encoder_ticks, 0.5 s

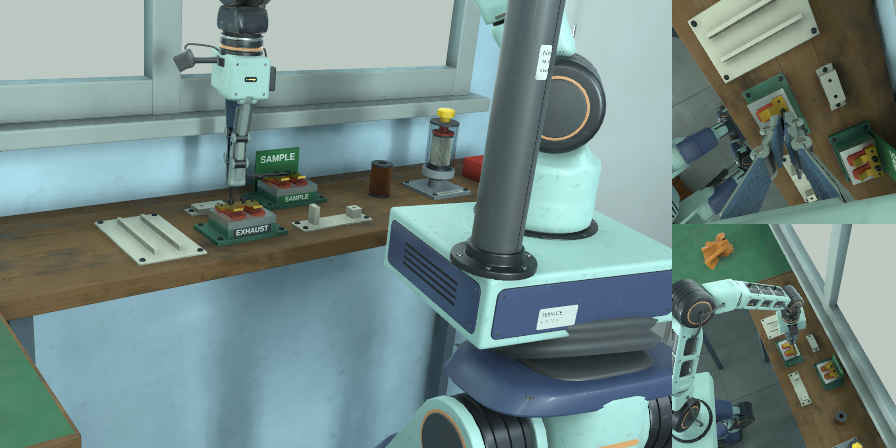R joints -52 29 -22 107 15 46 110, 421 262 95, 1 1 -100, 100 3 1, 4. Torso joints 316. Camera -705 610 454, 85 -40 -35, -39 -92 8
1462,2375,1797,3270,2214,2572,3301,4,316

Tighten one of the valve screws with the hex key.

1612,2369,1982,3250,2095,2577,2625,0,316
